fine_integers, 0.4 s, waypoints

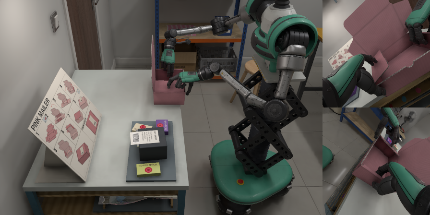R 524 -115 44, 9 3 -100, 4 100 4, 3, tips 16 40 122, 23 58 124, 7 59 123, -11 44 56, -22 42 51. L 484 103 80, 39 -7 -92, -91 9 -40, 86, tips 14 4 124, 25 -98 125, 6 -97 125, -10 -40 66, -21 -39 59. Base. Camera 575 1402 901, 0 -81 -58, -100 0 0
52376,-11456,4437,634,30530,560,341,1578,4007,12218,2296,5818,12407,722,5878,12298,-1066,4350,5605,-2244,4229,5071,48372,10290,7952,-19100,21142,-4649,8588,1448,356,12417,2470,-9764,12529,617,-9699,12532,-975,-4007,6576,-2132,-3873,5933,0,0,0

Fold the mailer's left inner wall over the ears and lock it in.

52405,-11629,3380,650,30623,457,29,1938,6694,10920,2110,4622,11950,585,4721,11782,-1080,4348,5586,-2206,4229,5068,48694,10330,6674,-19566,21526,-2007,8525,1460,343,12420,2419,-9632,12506,613,-9746,12518,-980,-4002,6539,-2104,-3869,5888,-7,3,-1
